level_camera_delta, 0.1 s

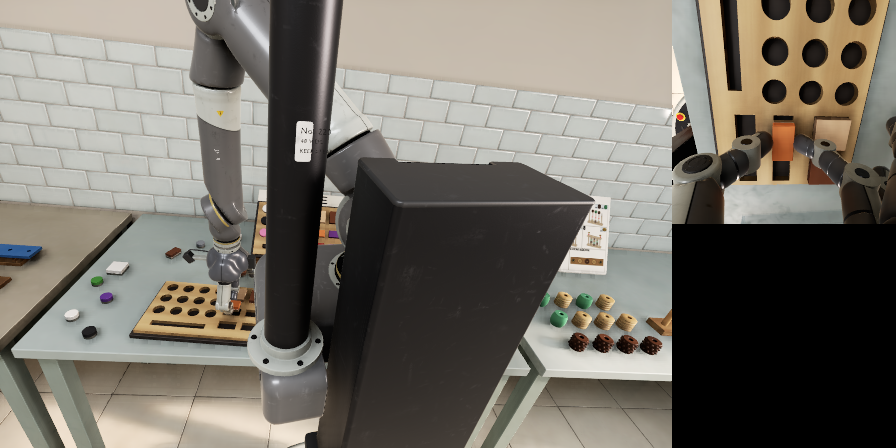R -203 629 680, 0 100 5, 1 -5 100, 21, tips 0 -24 175, 30 112 167, 0 20 178, -30 112 167. Base. Camera 689, 5 48 88, 99 -11 0

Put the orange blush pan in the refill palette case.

R501505500500500500486t500502499m500496499 B500500500
